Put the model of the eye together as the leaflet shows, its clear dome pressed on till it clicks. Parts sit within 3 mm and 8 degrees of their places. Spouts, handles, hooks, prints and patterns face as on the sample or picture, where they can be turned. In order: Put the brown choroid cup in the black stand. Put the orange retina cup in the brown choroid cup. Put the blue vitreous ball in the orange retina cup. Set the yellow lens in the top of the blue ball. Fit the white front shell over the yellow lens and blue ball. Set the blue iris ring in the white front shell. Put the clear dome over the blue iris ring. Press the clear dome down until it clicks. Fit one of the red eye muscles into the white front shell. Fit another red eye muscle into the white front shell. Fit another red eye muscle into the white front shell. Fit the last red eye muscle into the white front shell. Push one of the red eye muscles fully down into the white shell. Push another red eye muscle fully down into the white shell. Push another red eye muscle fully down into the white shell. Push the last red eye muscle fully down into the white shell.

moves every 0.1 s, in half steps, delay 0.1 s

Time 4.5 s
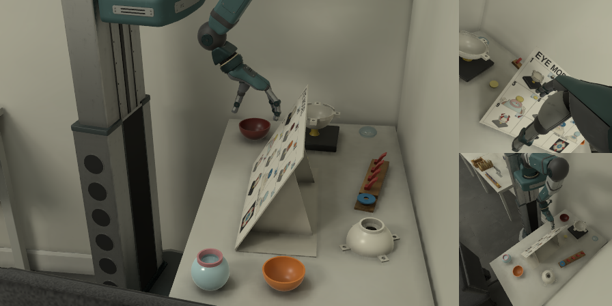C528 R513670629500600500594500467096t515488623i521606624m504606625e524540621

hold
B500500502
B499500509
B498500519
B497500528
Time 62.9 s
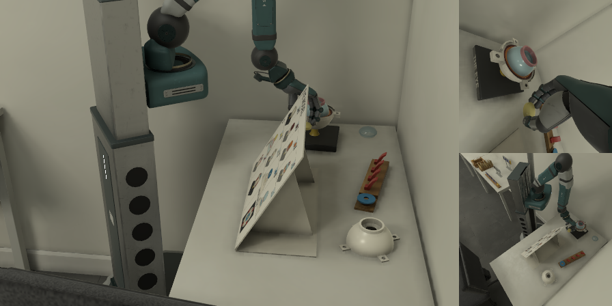C528 R552687661511596474592500539027t515525624i525568626m507566625e501547660

R530448589500476500500
R532466595500476500500
R530486587500478500500
R522500575502484499500
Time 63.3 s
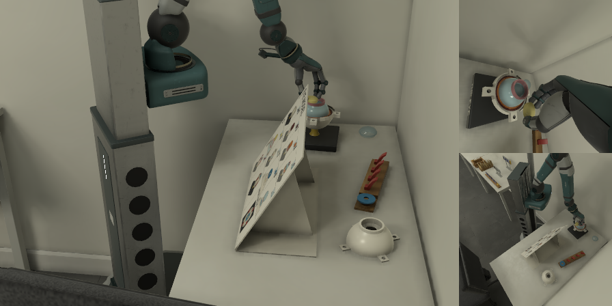C528 R558676679515596476584501554027t515525624i525568626m507566625e495544667

R513508548502490499500
R507508525
hold
hold
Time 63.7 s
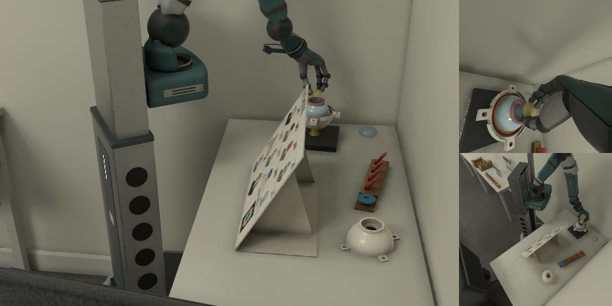C528 R561678688516596477581500559027t515525624i525568626m507566625e497546670

hold
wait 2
Rt502508499i498493498m500499500
hold
hold
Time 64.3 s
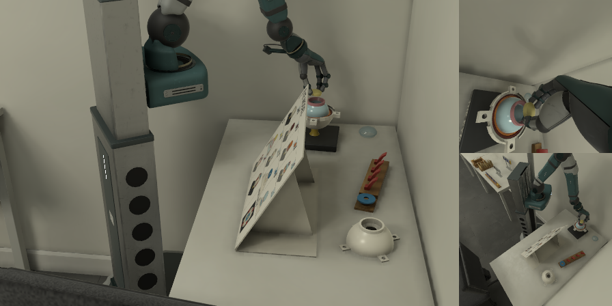C528 R561678688517596478581500559027t515525624i524567626m506566625e497546670

R500506500498496492500
R498512499498492486500
R498520499498494486500
R500524500499494488500
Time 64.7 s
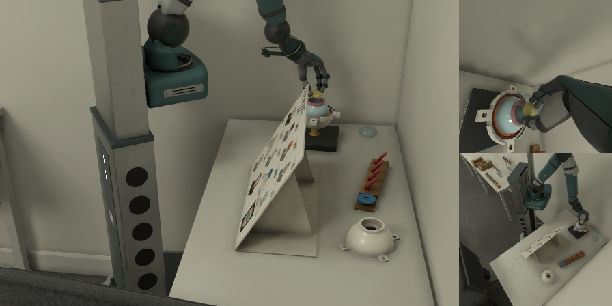C528 R561680688524594477578495562027t516525624i524568626m506566625e500548671

R500518500
R500510500
hold
hold
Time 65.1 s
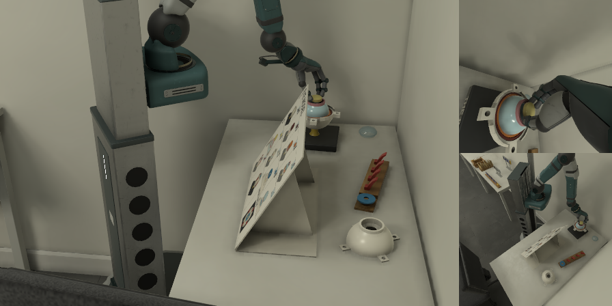C528 R561683688528593477577493563027t515525624i524568626m506566625e503550672

Rt501506499i499495499
Rt500502500i500498500
Rt500499500i500501500m500501500
Rt500497500i500503500m500504500
Rt500495500i500505500m500506500
Rt500492499i500508499m500508500
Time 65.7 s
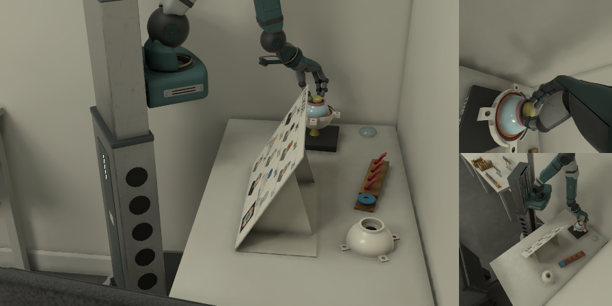C528 R561683688528593477577493563032t515523625i524570626m506569625e503550672

Rt500494500i500506500
Rt500498500i500503500
Rm500502500
hold
hold
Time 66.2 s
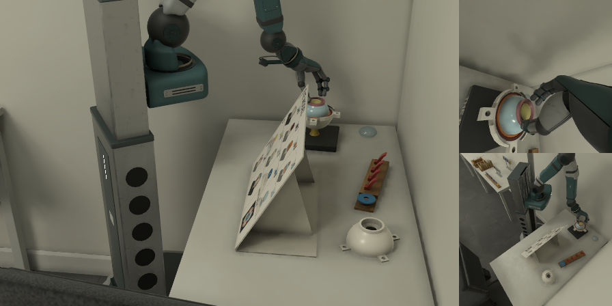C528 R561683688528593477577493563044t515517624i524577626m507576625e503550672

Rt500499500i500501500m500499500
Rt500493501i498508501m499491497
Rt500483501i495519501m498475480
Rt500476499i495524499m499470460
Rt500478498i494520497m501481461
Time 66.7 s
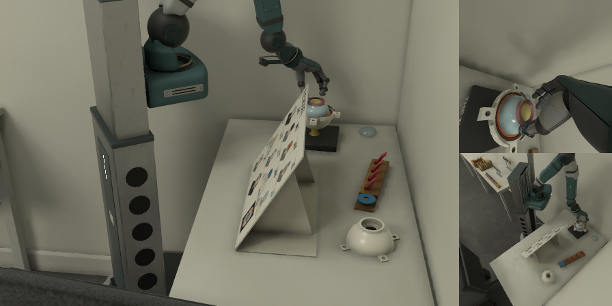C528 R561683688528593477577493563056t515502625i520595627m505550603e503550672

Ri495510497m501492475
Rm501499489
Rm500499494
Rm500500496
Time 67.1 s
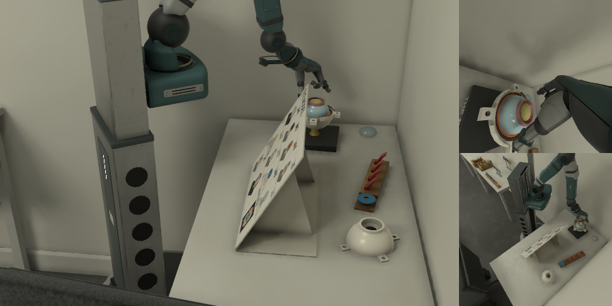C528 R561683688528593477577493563071t515488623i515605624m506544577e503550672

R500496500t500509501i500488501
R500490500
R508482490502504499500t500508501i500493501
R525472470502512501500t500506500i500497500
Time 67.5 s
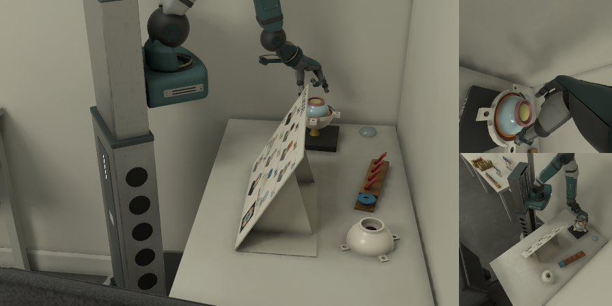C528 R562680686527594477579492561056t515497624i515594625m506543574e501549671

R542472447505522503500t500503501i500496501
R554486425508530506500t500513501i500485500m500500498
R561496411510536506500t500506500i500495500m500500499
R557502404509536504500t501515500i501488500m500500497
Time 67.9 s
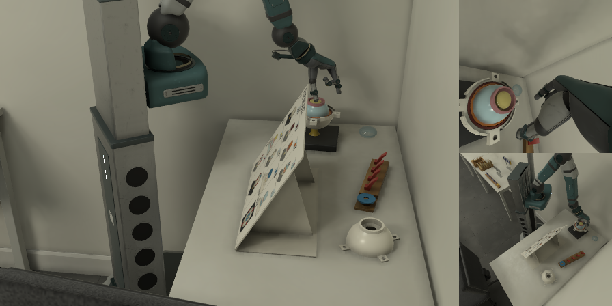C528 R572677673519596478589492545042t515507625i515583626m506544573e502548664

R552504399509536504500t500495499i500508499m500500501
R547506396509536504500
R544508393509534502500
R537510391509534502500i500504500
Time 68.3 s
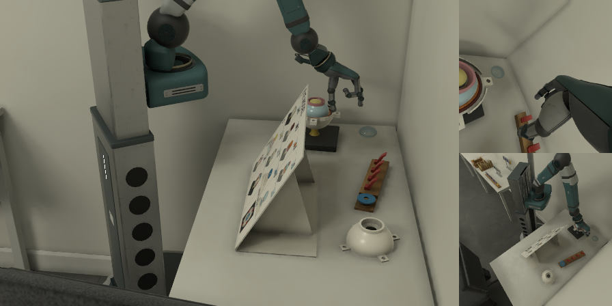C528 R582679652511598481598493519049t515503624i515590625m506543574e507551655

R530512388509534502500
R526510387509534502500
R521512387508532500500
R515512386508532500500
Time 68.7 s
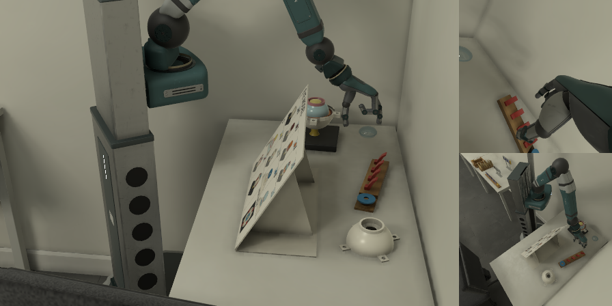C528 R588681629505599486600494494051t515502624i515592625m506544574e511556645

R510512383508532500500
R506514382508532500500
R500516384508530500500
R496514385508530500500
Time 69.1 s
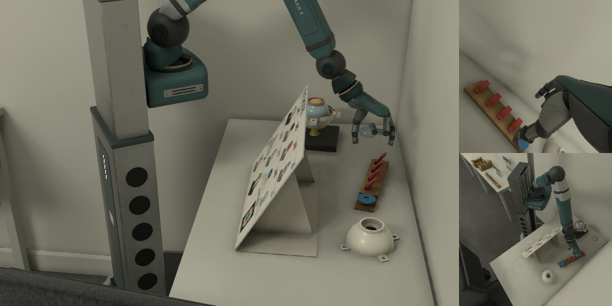C528 R590684605502600492595495470051t515502624i515592625m506544574e513561634

R490516385508530498500
R483518384508530498500
R480518385508530498500
R476518386508530498500
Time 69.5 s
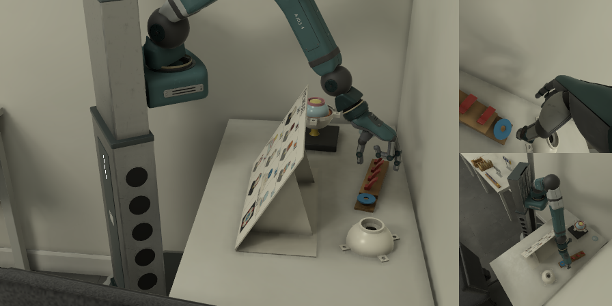C528 R587688581502600498586497448051t515502624i515592625m506544574e513567622

R470522390506528498500
R467526391506528498500
R467528399505526497500
R469530415503522497500
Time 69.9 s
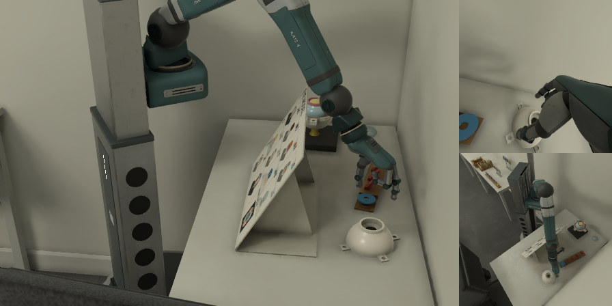C528 R581693558504600503573500431051t515502624i515592625m506544574e511575611

R474526443504514499500
R486518471502508499500
R495510489
hold
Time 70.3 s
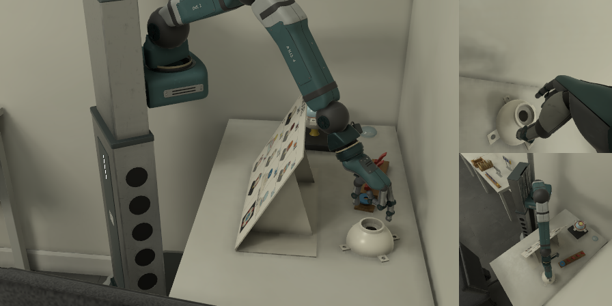C528 R578698551505600505568500426051t515502624i515592625m506544574e510579606

hold
hold
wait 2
R501506498498498501500t500504500i500497500
R503512495497496503500t500511501i500489501m500500498
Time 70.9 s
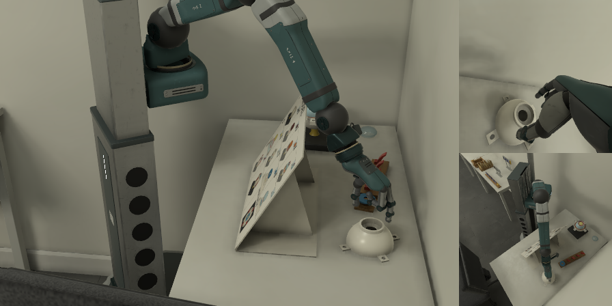C528 R578699550504600504568500427048t515504624i515590625m506544574e510580606

R503522495497494503500t500505500i500495500m501500500
R503530495497494503500t500499500i500501500m500500501
R501532498m500500501
R501528498
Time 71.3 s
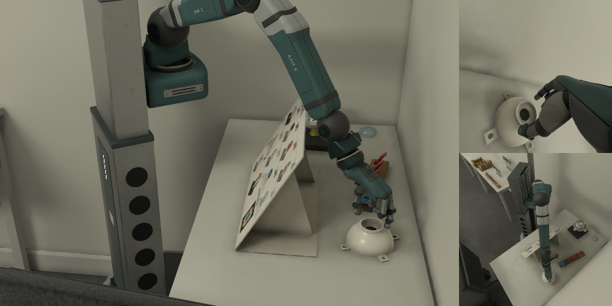C528 R578704549502600502571500429045t515506625i515588626m506544574e512585605

R500518500t500498500
R500508500
R500502500
hold
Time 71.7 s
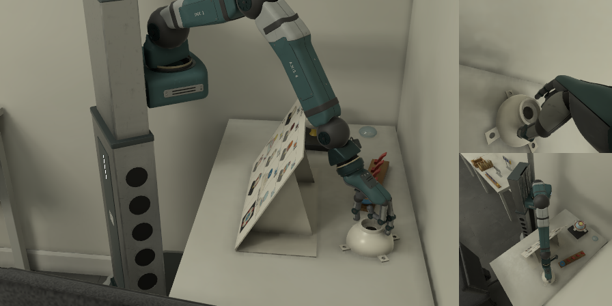C528 R579707549502600502571500429047t515504625i515589626m506544574e513587604

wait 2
Rt500511500i500489500
hold
Rt500510500i500490500
Rt500499500i500500499
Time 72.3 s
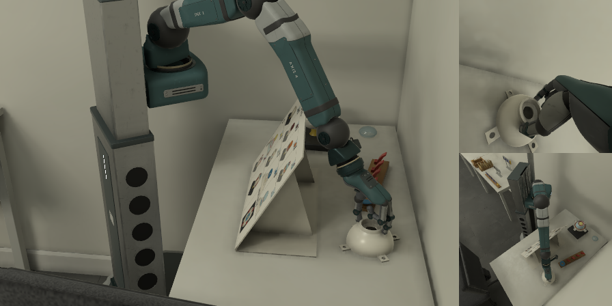C528 R579707549502600502571500429037t515511625i515581625m506544574e513587604

Rt500501500i500497500m500500498
Rm500500497
Rt500503500m500500497
Rt500504500i500496500m500500497
Rm500500497
hold
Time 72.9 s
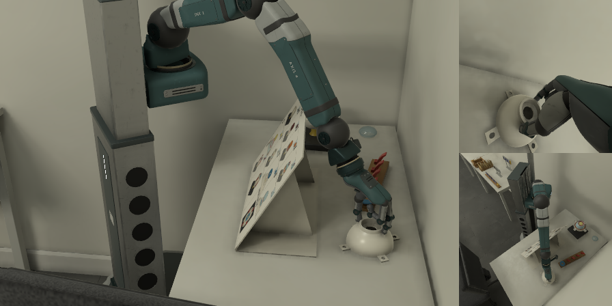C528 R579707549502600502571500429036t515511625i515580626m506544569e513587604

hold
R501500502495492503500
R501500502492484508500
R501500502492482508500
R502500501491486506500
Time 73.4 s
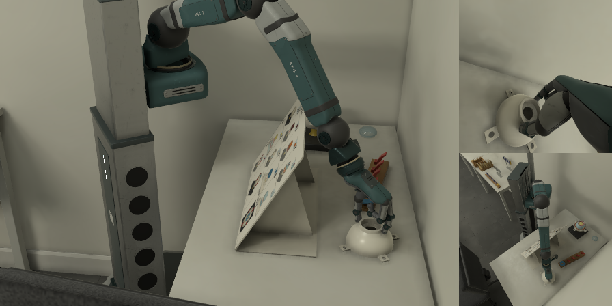C528 R578707549498600498577500436036t515511625i515580626m506544569e513587604

R502500501495490503500
hold
R500500500
hold
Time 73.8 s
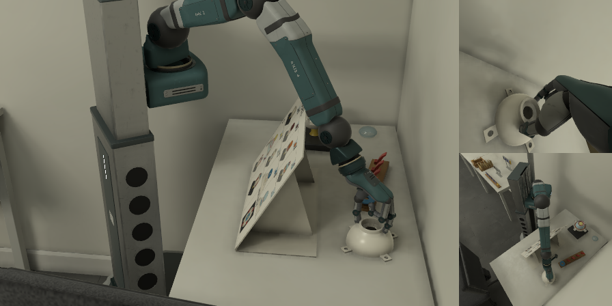C528 R579707549496600495579500439036t515511625i515580626m506544569e513587605

Rt500506499i501494499
R500496500t500510499i501490499m500500499
R501488502t500514498i501487498m500500497
R503466510i501487498
R508446523500496500500t501514498i502485498m500500497
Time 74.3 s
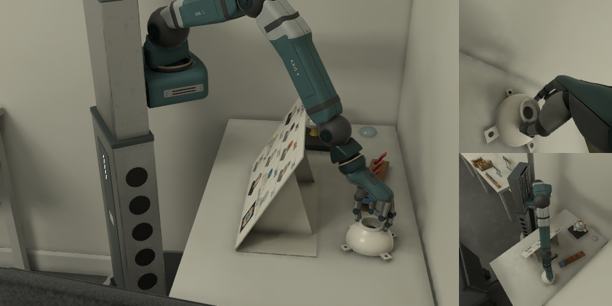C528 R579703550497600495579500439034t515512624i515579625m506544566e512584606

R520436553500490500500m500501497
R528436581500486500500
R530442597502484499500
R530448604502484501500
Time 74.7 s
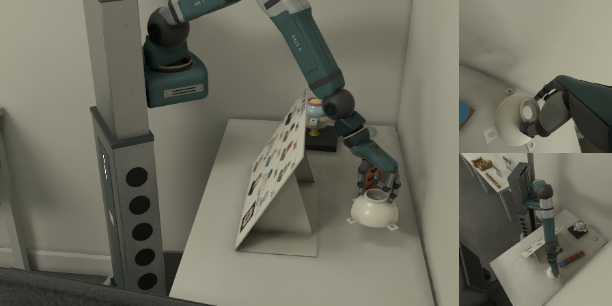C528 R584690565497600495585499447035t515512624i516579625m506545563e512572615

R528454611502482501500
R524460614500480500500
R520464615500480500500
R515464618502480499500
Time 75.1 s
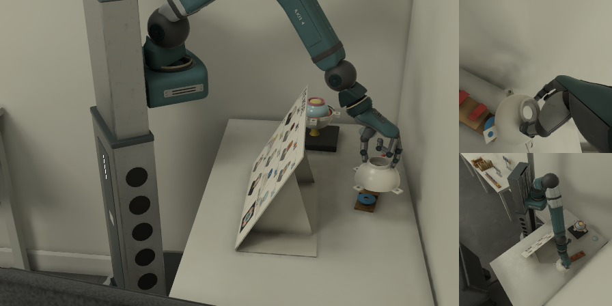C528 R589680592498600494592500461035t515512624i516579625m506545563e511562627

R511466619502480499500
R505470619502480499500
R499472620502480501500
R495472621502480501500
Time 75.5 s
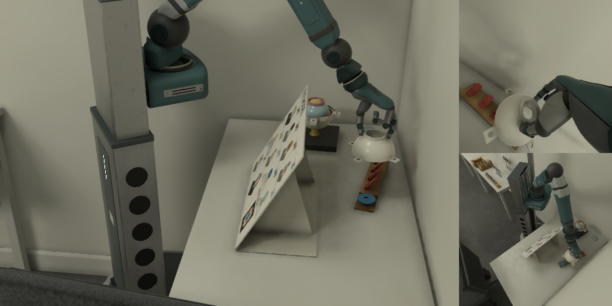C528 R590674614499600495596500474035t515512624i516579625m506545563e508555639

R489474621502480499500
R485474620502478499500
R478476618502478499500
R472480617502478501500
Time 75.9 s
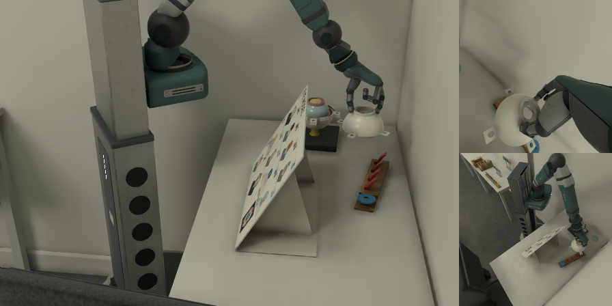C528 R586669639500600495599499489035t515512624i516579625m506545563e502548650

R465482617502478501500
R461484616502476499500
R454486614502476499500
R447490612502476501500
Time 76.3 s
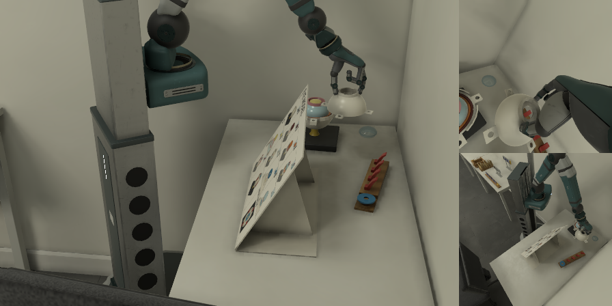C528 R577666662501600496600499507035t515512624i516579625m506545563e495543658

R440498607502476501500
R436508602502476501500
R444522585502480501500
R457532563502484501500
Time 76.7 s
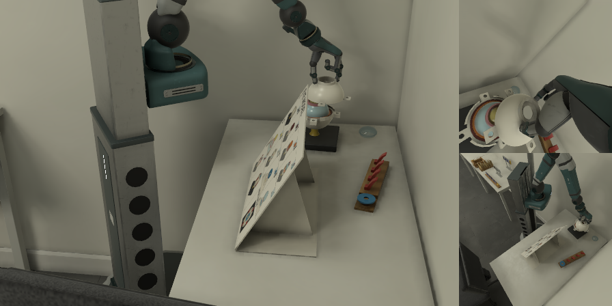C528 R565667682501600497597500523035t515512624i516579625m506545563e489541664

R475528538501490502500
R488518518
R495508505
R499504502
